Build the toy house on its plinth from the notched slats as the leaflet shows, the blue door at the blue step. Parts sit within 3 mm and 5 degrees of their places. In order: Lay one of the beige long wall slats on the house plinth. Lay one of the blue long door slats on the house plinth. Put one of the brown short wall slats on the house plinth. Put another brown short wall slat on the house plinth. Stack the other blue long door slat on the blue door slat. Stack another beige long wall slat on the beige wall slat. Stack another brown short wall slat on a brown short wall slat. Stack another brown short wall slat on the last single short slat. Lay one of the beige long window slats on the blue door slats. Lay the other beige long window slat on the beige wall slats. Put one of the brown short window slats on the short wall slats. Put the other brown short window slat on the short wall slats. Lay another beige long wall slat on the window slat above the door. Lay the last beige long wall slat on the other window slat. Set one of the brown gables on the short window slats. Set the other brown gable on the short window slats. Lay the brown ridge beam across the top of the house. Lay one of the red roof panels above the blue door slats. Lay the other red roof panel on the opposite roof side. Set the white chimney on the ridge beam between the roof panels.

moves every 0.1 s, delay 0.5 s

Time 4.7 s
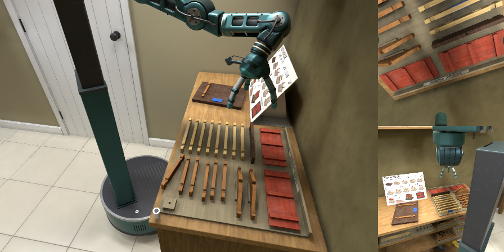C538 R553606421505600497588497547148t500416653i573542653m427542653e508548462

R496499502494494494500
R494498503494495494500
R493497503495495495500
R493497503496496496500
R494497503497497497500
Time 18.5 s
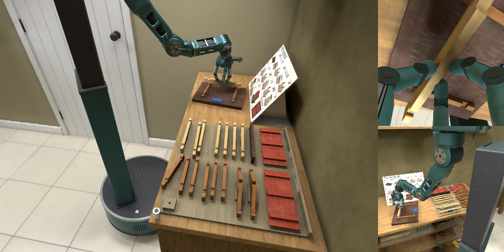C538 R549656554498600495465495406018t500485652i516509653m484509653e484588517

R503508500
R503509500
R501508499
R500506499
R500506500
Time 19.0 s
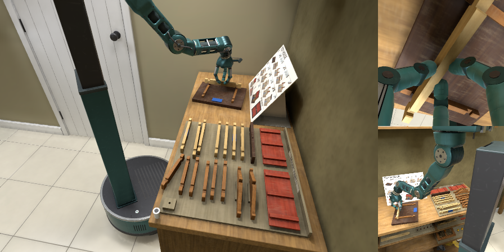C538 R550657555498600496467496406018t500485652i516509653m484509653e484588517

R500505500
R500505500
R500503500
hold
hold
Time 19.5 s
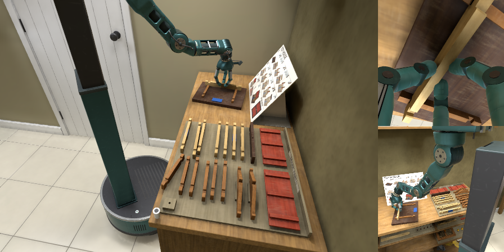C538 R551661555498600496467496406018t500485652i516509653m484509653e486586518

Rt500505498i500500499m500500499
Rt500501500i499500500m500500501
Rt500499500i501500500m499500500
Rt500498500i501501500m499501500
Rt500498499i502501500m498501499
Rt500498499i503502500m497502500
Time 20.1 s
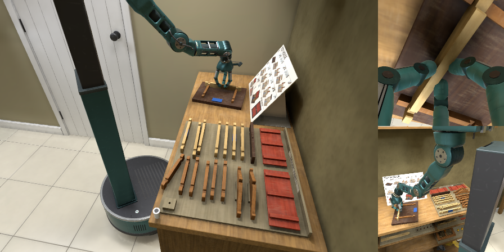C538 R550663555498600496467496406018t500485652i516509653m484509653e486586518

Rt500495500i504502500m496502500
Ri502501499m498501499
R500498500m500500499
R500489500
R498479496500501500500
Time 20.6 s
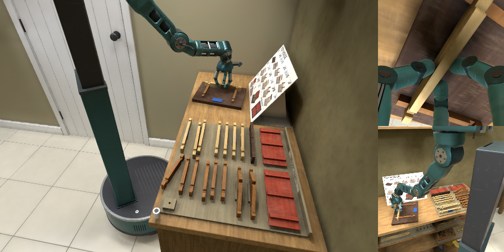C538 R550663555498600496467496406024t500482652i518510653m482511653e486586518

R491474482500506500500
R482476465500513500500
R473484451500519499500
R469492444500522499500
R468499440500523500500
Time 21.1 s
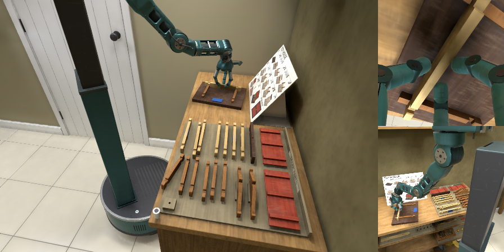C538 R550659555498600496467496406029t500477653i520511652m480511652e485588517

R468501440500523500500
R468502441499523500500
R468502441499523500500
R468502440499523500500
R468501440500524499500
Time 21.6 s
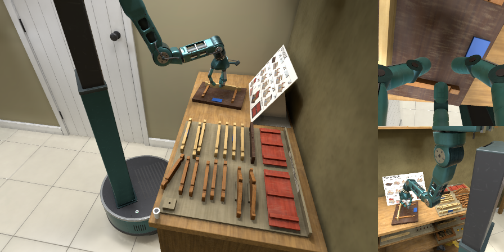C538 R538651531499600498439498421029t500477653i520512652m480511652e463600505

R468501440500524499500
R468502440499523500500
R469502440499523500500
R469502440499523500500
R468504441500523500500
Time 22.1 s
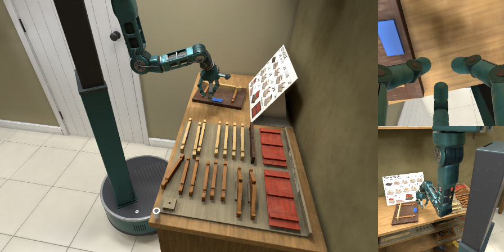C538 R522652500500600499412499452029t500477653i520512652m480511652e442605499

R469506442500523501500
R472509447500521501500
R477511455499517500500
R483513468499512500500
R489513480499508501500
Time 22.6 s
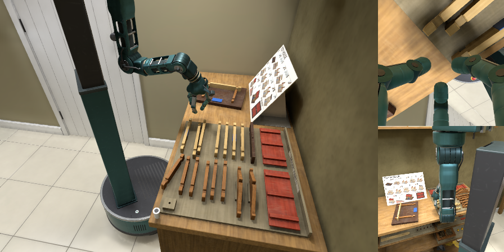C538 R506652470500600500400500491029t500477653i520512652m480511652e432605502

R495509490
hold
hold
hold
R501506501
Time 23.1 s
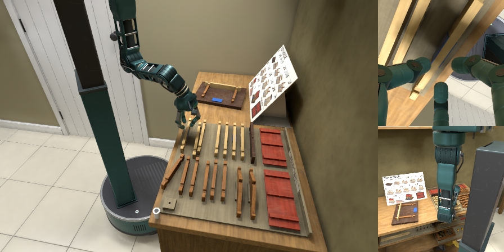C538 R495658450500600501402500518029t500477653i520512652m480511652e434605502

R501513501
R501516501
R501514500
R501510500
R501507499
hold
